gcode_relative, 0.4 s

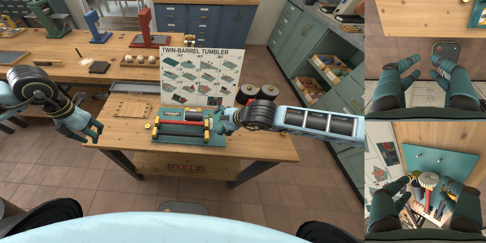R 476 -131 109, 48 28 -83, -87 -1 -50, 60, tips 19 -38 131, 19 38 131, -19 38 131, -19 -39 131. L 329 341 176, 0 0 -100, 1 -100 0, 18, tips 18 17 131, 19 -17 131, -19 -17 131, -19 18 131. Base. Camera 126 6 581, 58 4 -81, 8 -100 0

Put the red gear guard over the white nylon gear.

T1 G91 G1 X-0.1 Y-0.1 Z25.7 A0.0 B0.0 C0.0 S60.4
T2 G91 G1 X0.0 Y0.0 Z0.0 A0.0 B0.0 C0.0 S18.1
